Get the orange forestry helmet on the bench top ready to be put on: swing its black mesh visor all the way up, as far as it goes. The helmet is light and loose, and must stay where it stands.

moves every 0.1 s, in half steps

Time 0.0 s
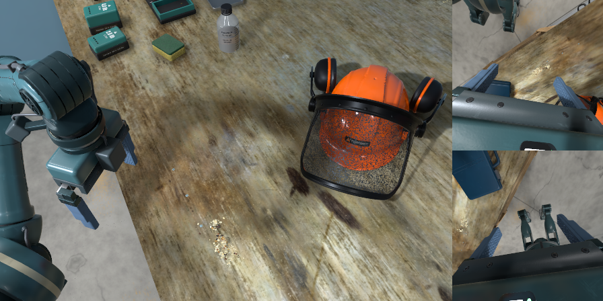C551 R461632243500600500464500407110e397604217 L447631336501600500535500594110e395612377

hold
L518510509508504496500
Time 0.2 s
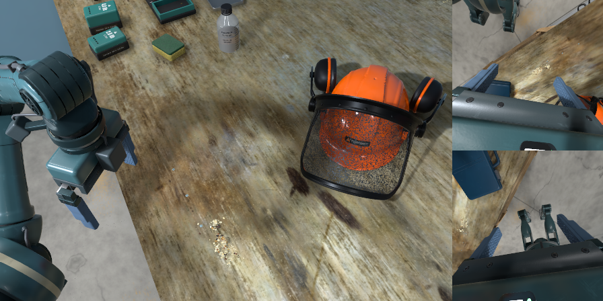C551 R461632243500600500464500407110e397604217 L447631336501600500535500594110e395612377

L547526526522510489500
L575542541539520483500
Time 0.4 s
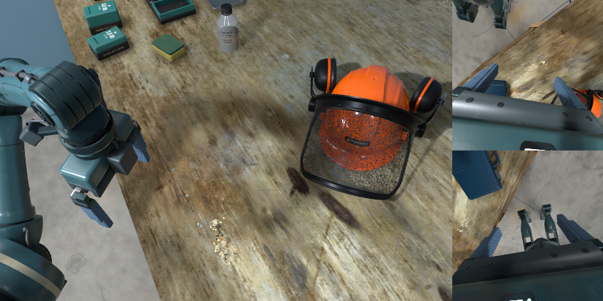C551 R461632243500600500464500407110e397604217 L453634339506599510539489591110e397612376

L588550553551528482500
L592548559559536486500
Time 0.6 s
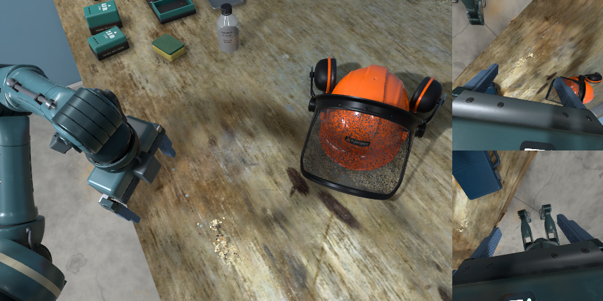C551 R461632243500600500464500407110e397604217 L463639345514595528547469583110e401612376

L590544561564542490500
L584538559566546496500
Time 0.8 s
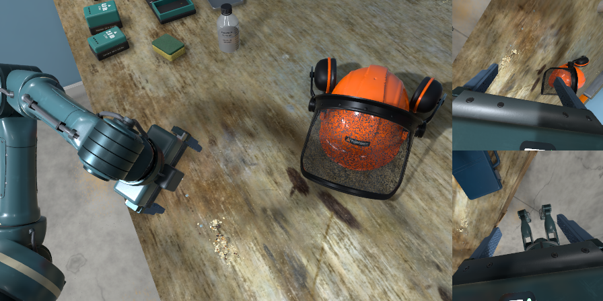C551 R461632243500600500464500407110e397604217 L472644351521586546558451565110e405612375

L578532555566546502500
L572526548566546510500
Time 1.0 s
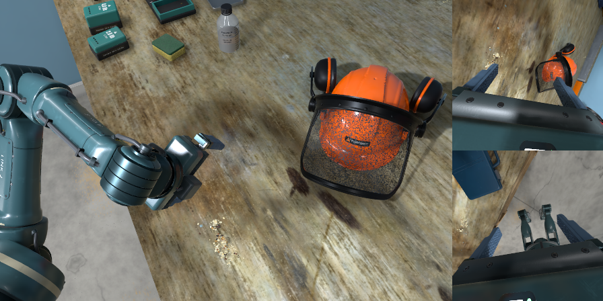C551 R461632243500600500464500407110e397604217 L479647357528574561568439542110e409612375

L569522542566548514500
L565520536565548518500
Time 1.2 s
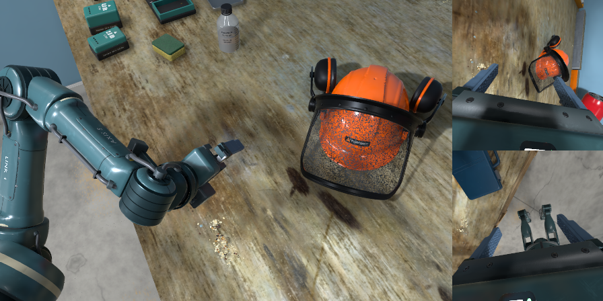C551 R461632243500600500464500407110e397604217 L486649361536560571576437515110e412611373

L561520532563548522500e530508497
L559520526563546526500e530512501
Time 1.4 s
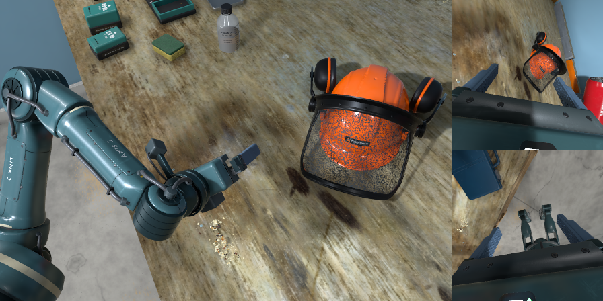C551 R461632243500600500464500407110e397604217 L493651364543547577582444488110e415612372

L557520520561544528500e532520507
L555520516561544530500e528518507
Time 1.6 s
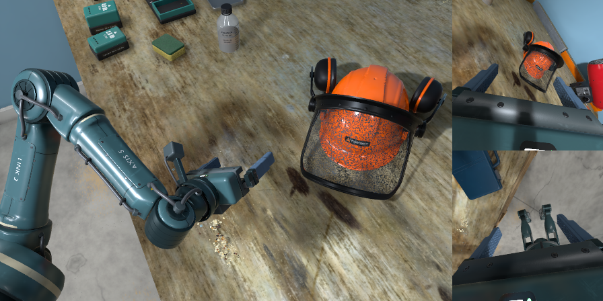C551 R461632243500600500464500407110e397604217 L499653366551535579583458464110e418614373

L554520512561544532500e524522515
L552522508559542534500e518520513
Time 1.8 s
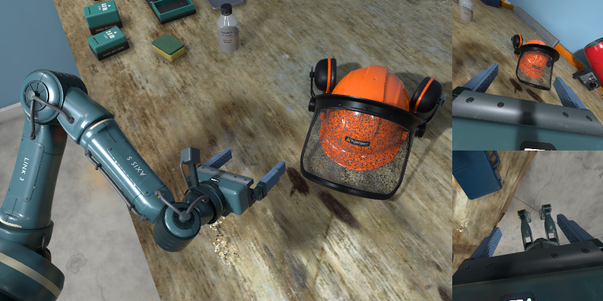C551 R461632243500600500464500407110e397604217 L504655367560525576580478445110e421616374

L550526504559542536500e514514506
L548528500559542536500e510516510
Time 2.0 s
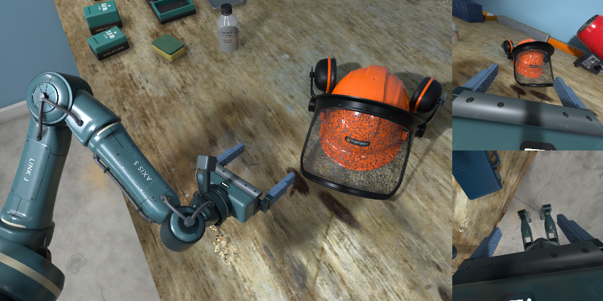C551 R461632243500600500464500407110e397604217 L509658368568517571572501431110e422617375

L544530497559542536500e506510506
L542534495559542536500e502498496
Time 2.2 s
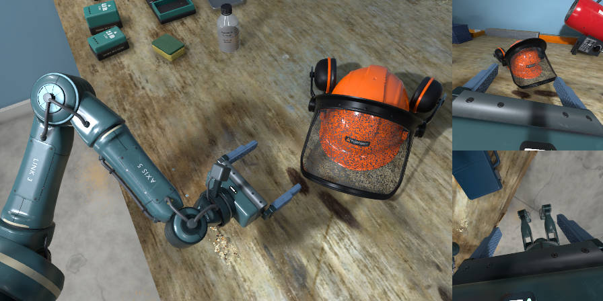C551 R461632243500600500464500407110e397604217 L514661368576513564560526424110e423619376

L542534493559542536500e502504502
L538538491559540538500e502504504
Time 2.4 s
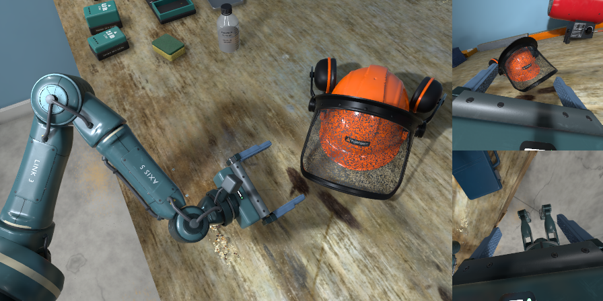C551 R461632243500600500464500407110e397604217 L518665367583511555543549424110e423618375

L536542491559540538500e500508506
L528540491553536534500e498506506
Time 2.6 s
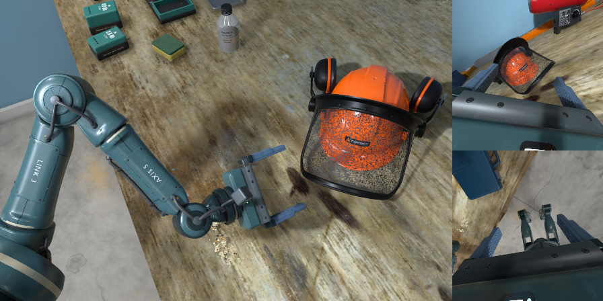C551 R461632243500600500464500407110e397604217 L522669366589512545525569432110e424619376

L522534493543532527500e498500502
L514522494525520517500
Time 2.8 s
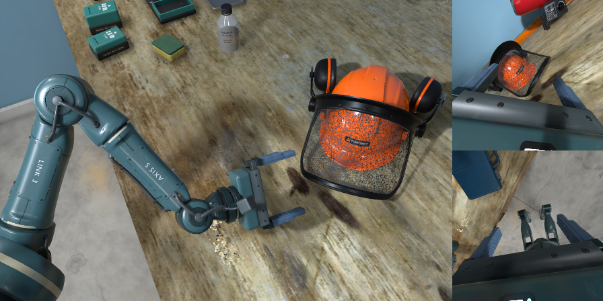C551 R461632243500600500465500407110e397604217 L524673365592514537512580441110e423619376

L506510496512510508500
hold
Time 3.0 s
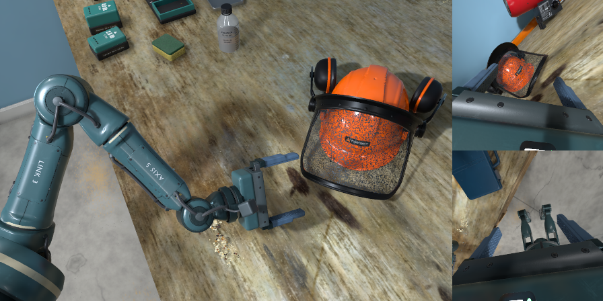C551 R461632243500600500464500407110e397604217 L525674365592515536509582443110e424619376

hold
hold
L502502502
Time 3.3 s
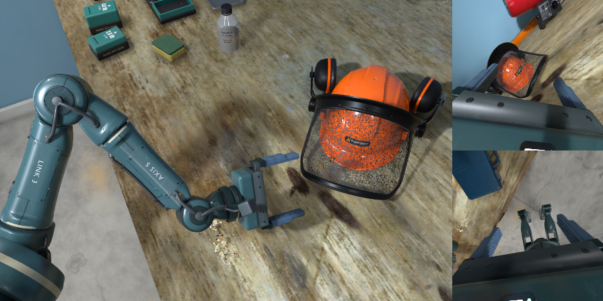C551 R461632243500600500464500407110e397604217 L525673365592515536509581443110e424619376

L514520510500498494500
L529538517502498490500
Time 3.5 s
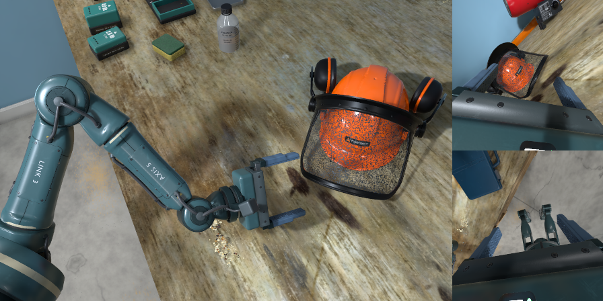C551 R461632243500600500464500407110e397604217 L525674366592514536510581443110e425620376

L545550526504498488500
L553548530504498486500
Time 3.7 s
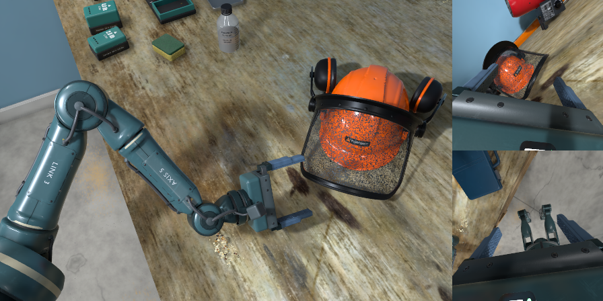C551 R461632243500600500464500407110e397604217 L530680368592510537514582444110e430626378

L555540534504498486500
L557528534504498488500
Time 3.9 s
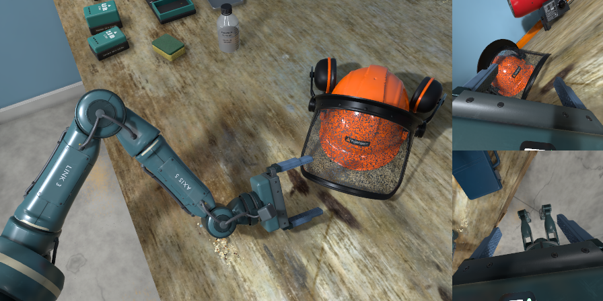C551 R461632243500600500464500407110e397604217 L536684372592504538519582446110e436634379

L571514534502500492500
L583502535500500496500
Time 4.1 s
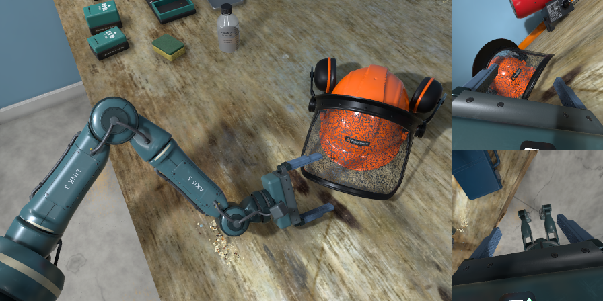C551 R461632243500600500464500407110e397604217 L543686375592501539522582447110e440638379

L581496531
L565492524
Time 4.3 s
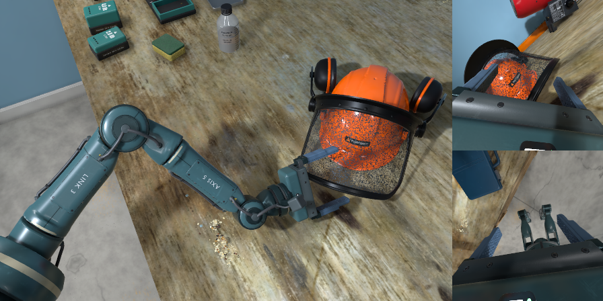C551 R461632243500600500464500407110e397604217 L551686379592500539522582447110e444640376

L538494513
hold
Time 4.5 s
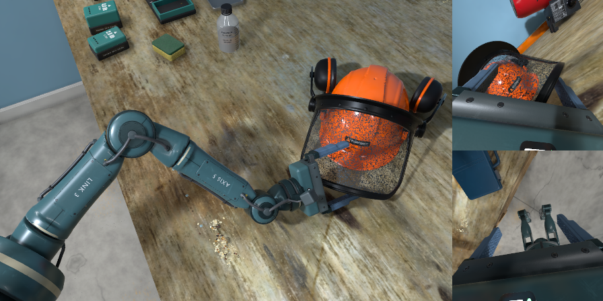C551 R461632243500600500464500407110e397604217 L556685381592500539522582447110e446641375

L502498498
hold
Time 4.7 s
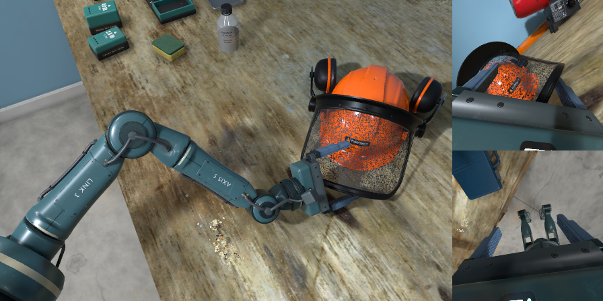C551 R461632243500600500464500407110e397604217 L556685381592500539522582447110e446641375

L500500500500500500460
L500500500500500500460
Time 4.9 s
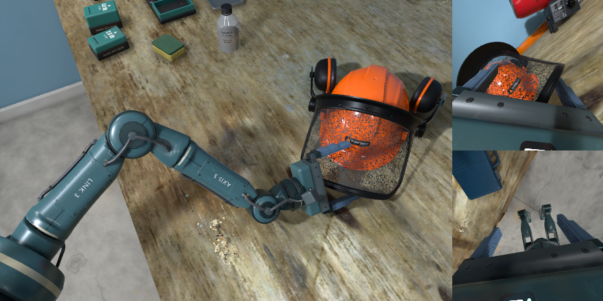C551 R461632243500600500464500407110e397604217 L556685381592500539522582447107e446641374

L500500500500500500460
L500500500500500500460
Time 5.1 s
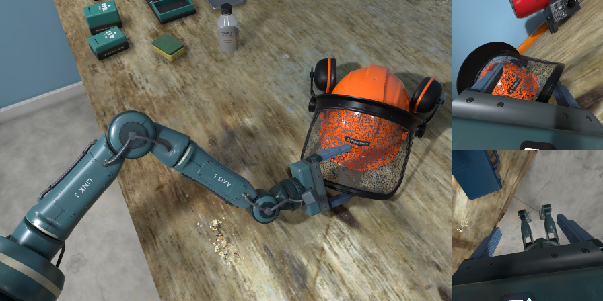C551 R461632243500600500464500407110e397604217 L556685381592500539522582447089e446641374

L500500500500500500460
L500498500500500500460
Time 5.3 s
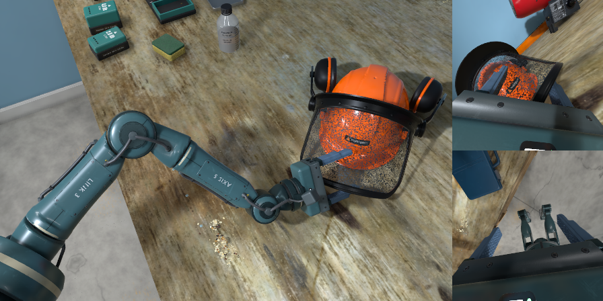C551 R461632243500600500464500407110e397604217 L556685381592500539522582447071e446641374

L500498500500500500460
L500506500496500502460
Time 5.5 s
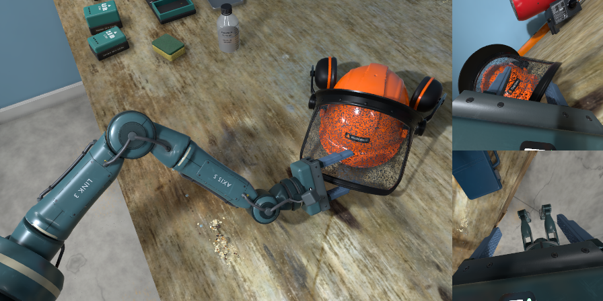C551 R461632243500600500464500407110e397604217 L556683381592497539524583450060e447641374

L500514502492502504460
L502518504488502506460
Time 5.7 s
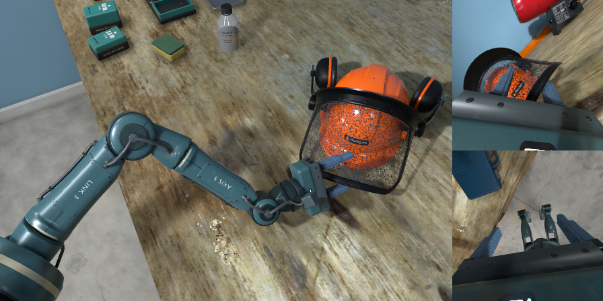C551 R461632243500600500464500407110e397604217 L556682380592495539525584453050e447641373

L502520504484502507490
L502520502482502507490
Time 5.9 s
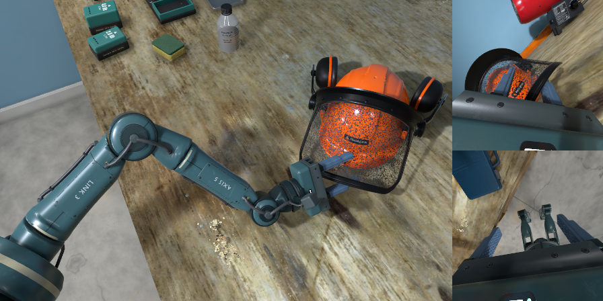C551 R461632243500600500464500407110e397604217 L556682380592494540526585453049e448641373

L502520502482504509490
L502520502482504509490e500482490
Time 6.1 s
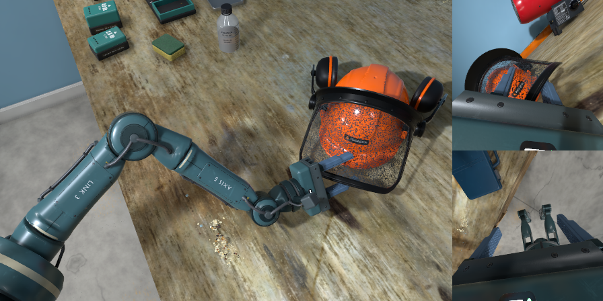C551 R461632243500600500464500407110e397604217 L556682380592494540526585453049e448641373

Le509466468
Le513462456
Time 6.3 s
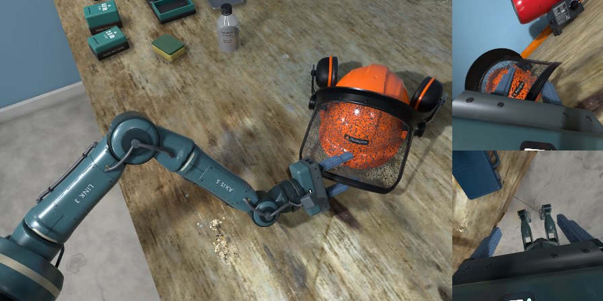C551 R461632243500600500464500407110e397604217 L556682380592494539526585453048e449638369

Le514466454
L502522502e514468452
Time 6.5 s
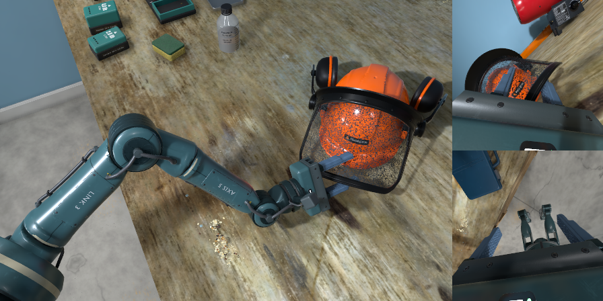C551 R461632243500600500464500407110e397604217 L556682380592494539526585453048e452635364

L502518504480502511500e507470460
L502510504472502513500e488470488
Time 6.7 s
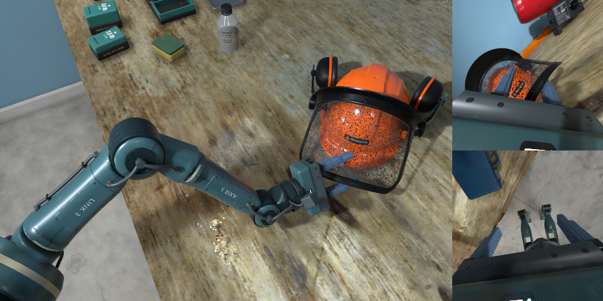C551 R461632243500600500465500407110e397604217 L556682381592495540525585453048e454632358

L502498506463502517500e472468511
L502490508453502520500
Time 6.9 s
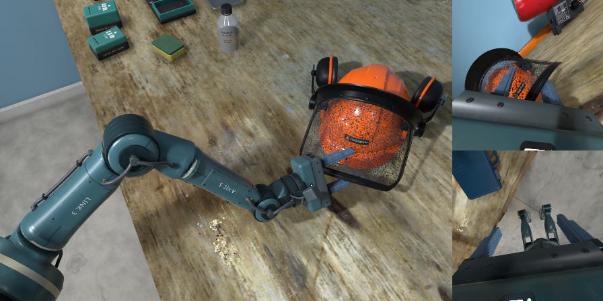C551 R461632243500600500464500407110e397604217 L556679381592500540523582448048e452629357

L502488508449502522500
L502488510445502520500
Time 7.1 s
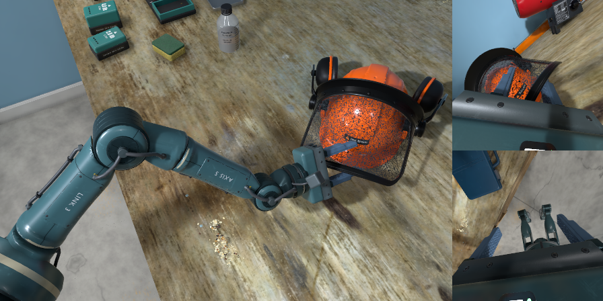C551 R461632243500600500464500407110e397604217 L557675382592507539519579441049e449625358

L502486510445502520500
L504486514445500520500
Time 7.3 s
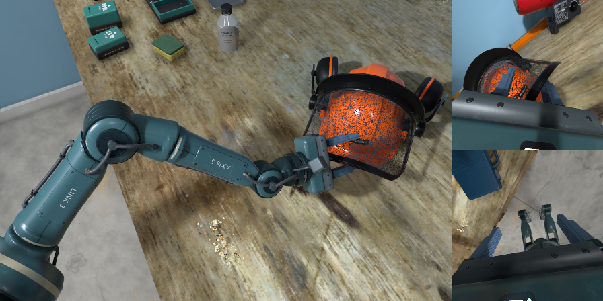C551 R461632243500600500464500407110e397604217 L557670384592514537515574434050e446622359

L504486514445498520500
L503488516445498520500
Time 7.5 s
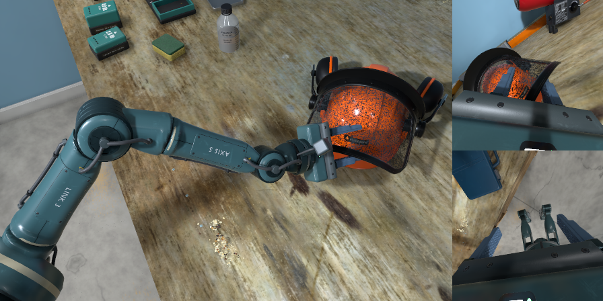C551 R461632243500600500464500407110e397604217 L558666386591521536512568428050e444620359

L505490518445498518500
L505490520445498518500
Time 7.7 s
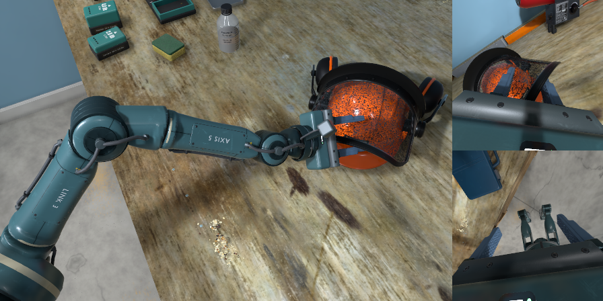C551 R461632243500600500464500407110e397604217 L559662388590527533510562422050e443618357

L507492516447498516500
L506498514451498516500e513498474
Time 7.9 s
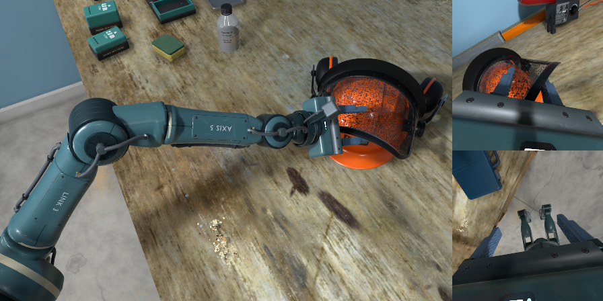C551 R461632243500600500464500407110e397604217 L560659391590533530508555417050e443617355

L504504512455496517500e512504486
L502508514457496517500e512510500
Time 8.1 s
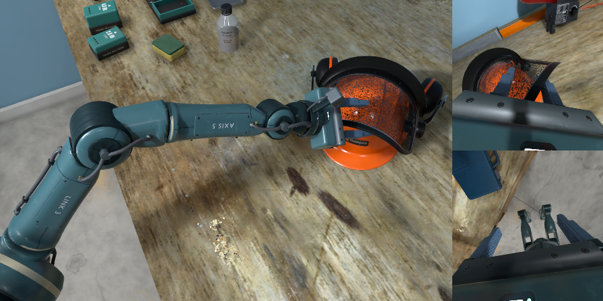C551 R461632243500600500465500407110e397604217 L561656392589537528506551414050e444617353

L503504518455494517500e514518510
L503502520453494516500e518526515
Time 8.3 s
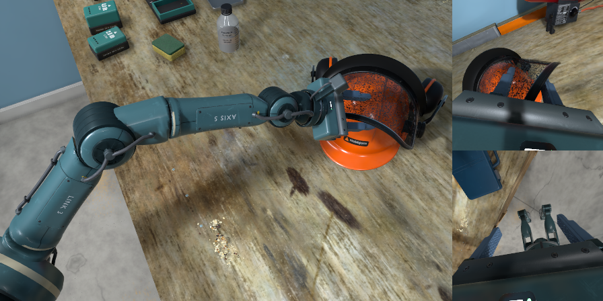C551 R461632243500600500464500407110e397604216 L562654395588541526506545411050e445618353

L503506518455496517500e522532513
L502514514459496515500e520532515
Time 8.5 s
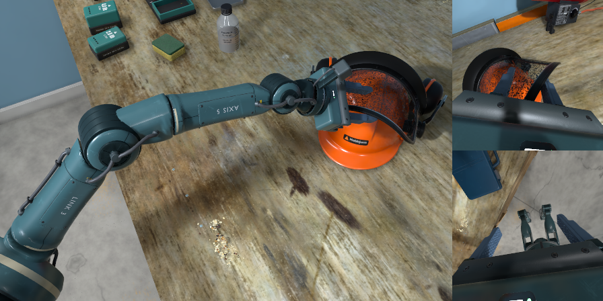C551 R461632242500600500464500407110e397604217 L563651397587544524504541409050e447620354

L500522508464496513500e516524511
hold
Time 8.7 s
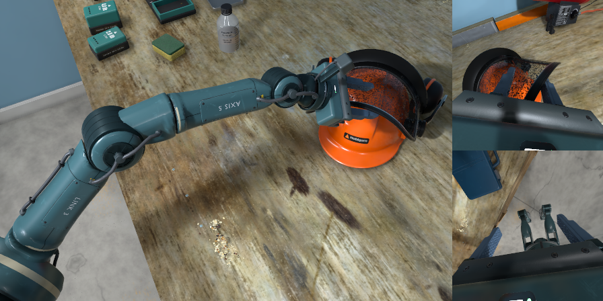C551 R461632243500600500465500407110e397604217 L563650397586545523504540408050e448621354

hold
hold
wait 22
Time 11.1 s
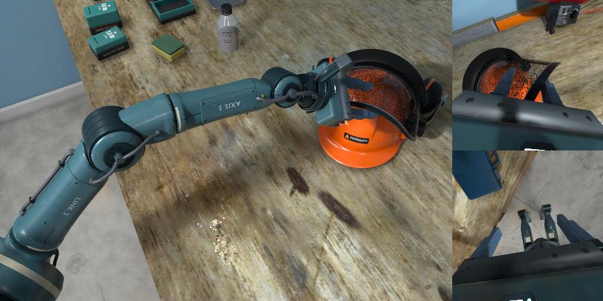C551 R461632243500600500464500407110e397604217 L563650397586545523504540408050e448621354

L494532498476496507500
L494530496482496505540
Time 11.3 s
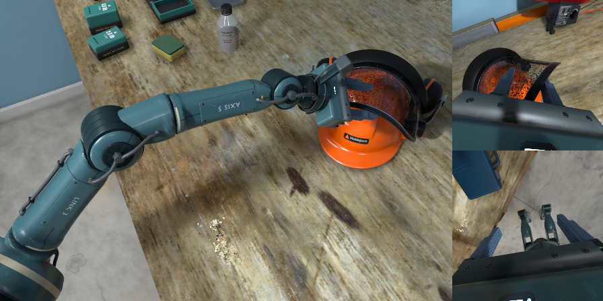C551 R461632243500600500464500407110e397604217 L563651397587544524505541409050e447621354

L494526498482496505540
L498514502484498505540
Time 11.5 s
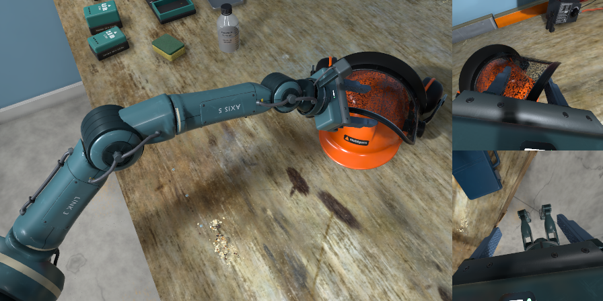C551 R461632243500600500464500407110e397604217 L562654397586546523505537407068e447620354

L498504500488498504537
hold
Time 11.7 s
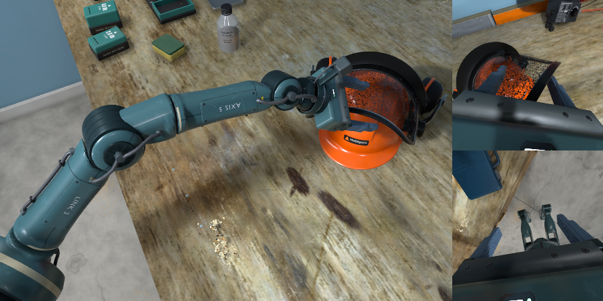C551 R461632243500600500464500407110e397604217 L562654397585547522505534406086e447621354

hold
hold
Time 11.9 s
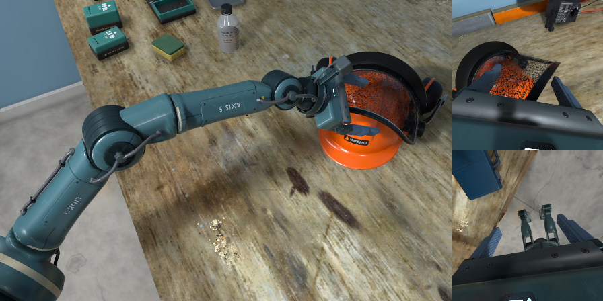C551 R461632243500600500464500407110e397604217 L562654397585548522505533406100e447621354

hold
L498500500500500500510
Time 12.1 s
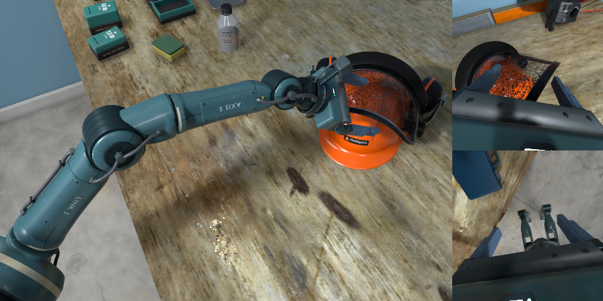C551 R461632243500600500464500407110e397604217 L562654397585548522505533406105e447621354

L484496497
L466488493
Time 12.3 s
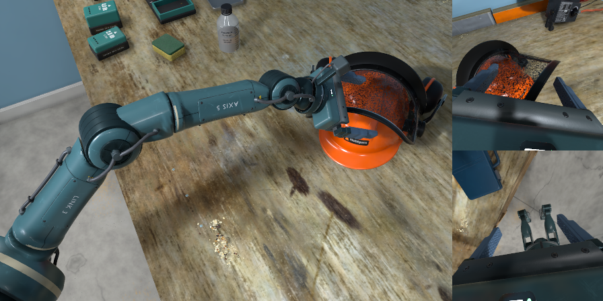C551 R461632243500600500464500407110e397604217 L560653397585548522506533406110e446620354

L442474486e438448510
L425466479e413442523
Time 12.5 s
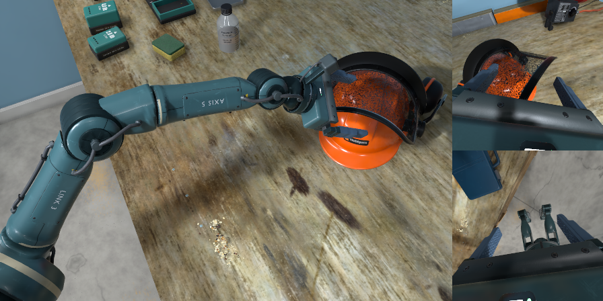C551 R461632243500600500464500407110e397604217 L554651395585548522506533406110e440615355

L415464479e399448535
L413468479e397462537
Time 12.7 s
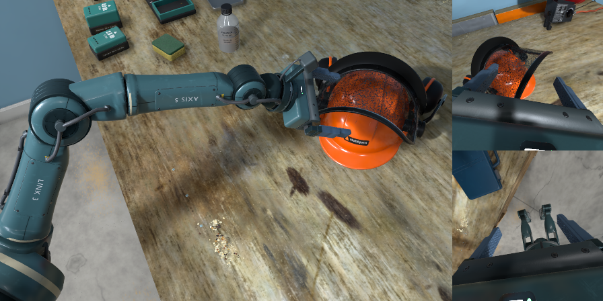C551 R461632243500600500464500407110e397604217 L545647393585547521505533406110e430609358

L411474477e395476540
L405478477e391486542
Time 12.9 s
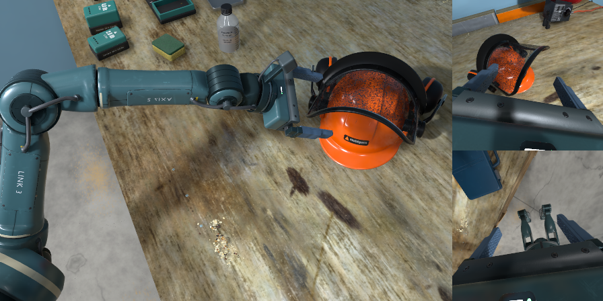C551 R461632243500600500464500407110e397604217 L535645390585547521505533406110e419606362

L413482479e403496539
L428490486e421504533
